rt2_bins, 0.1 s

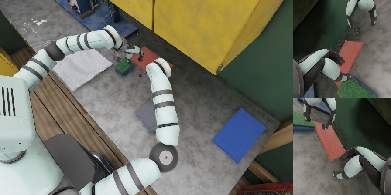R 673 -41 69, -1 0 -100, 89 45 -1, 37, tips 13 14 104, 18 64 106, 4 64 105. L 657 117 70, 0 0 -100, -95 32 0, 36, tips 13 -15 105, 18 -64 105, 3 -64 105. Camera 302 -350 738, 33 36 -87, 73 -69 -1

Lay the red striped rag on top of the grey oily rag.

0 138 138 127 128 128 108 140 128 128 128 128 128 128 128 128 128 139 141 126 129 129 144 139 128 128 128 128 128 128 128 128 128
